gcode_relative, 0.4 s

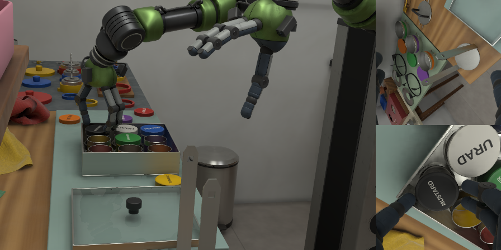R 530 -82 80, -1 2 -100, -70 72 2, 56, tips 0 -37 145, 12 36 147, -12 36 147. L 369 361 286, 62 31 -72, -65 -31 -69, 126, tips 0 75 145, 12 -74 147, -12 -74 147. Base. Camera 606 1110 457, -23 -93 -30, -97 22 7

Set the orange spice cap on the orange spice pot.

T1 G91 G1 X14.0 Y-45.4 Z8.4 A0.0 B0.0 C-3.5 S57.5
T1 M100 (index) 0.0 1.0 0.0
T1 M100 (middle) 0.0 1.0 0.0
